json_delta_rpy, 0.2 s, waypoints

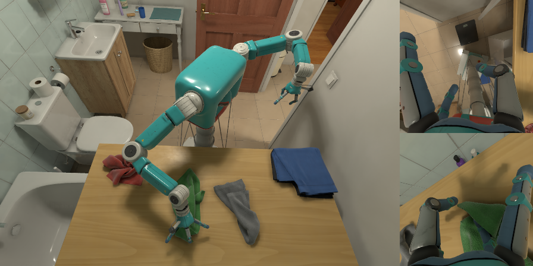R 324 -697 889, 51 -43 -74, -58 46 -67, 45, tips 0 -29 123, 96 0 109, 0 29 124, -95 0 110. L 416 210 1060, 0 0 -100, 87 -49 0, 50, tips 0 32 123, 96 0 108, 0 -32 123, -96 0 108. Base. Camera 393 -787 1881, -28 50 -82, 84 54 4

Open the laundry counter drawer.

{"right": {"position": {"x": -1.4, "y": 1.3, "z": 7.7}, "rotation": {"roll": 0.4, "pitch": 0.3, "yaw": 0.0}, "thumb": {"thumb_x": 0.0, "thumb_y": -0.8, "thumb_z": -0.4}, "index": {"index_x": -0.5, "index_y": 0.0, "index_z": 0.5}, "ring": {"ring_x": -2.0, "ring_y": 0.0, "ring_z": -2.0}}, "left": {"position": {"x": -0.1, "y": -0.1, "z": 0.1}, "thumb": {"thumb_x": 0.0, "thumb_y": 0.2, "thumb_z": 0.2}, "index": {"index_x": 0.2, "index_y": 0.0, "index_z": 0.3}, "middle": {"middle_x": 0.0, "middle_y": -0.4, "middle_z": -0.1}, "ring": {"ring_x": -0.1, "ring_y": 0.0, "ring_z": -0.1}}}
